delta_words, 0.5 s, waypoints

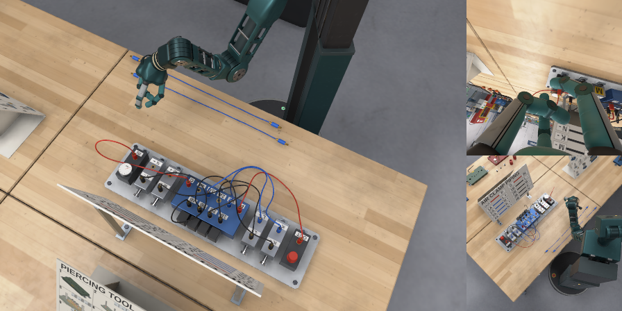R -269 1099 732, -39 82 -41, 68 -4 -73, 30, tips 0 30 107, 17 10 153, -18 10 152. Base. Camera 1233, 2 90 44, 100 -2 0

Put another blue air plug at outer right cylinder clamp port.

R left 31 down 63 away 132 tipaway 36 ccw 6 tipleft 11 close 1t500500499i500500500m500500500 B500500500
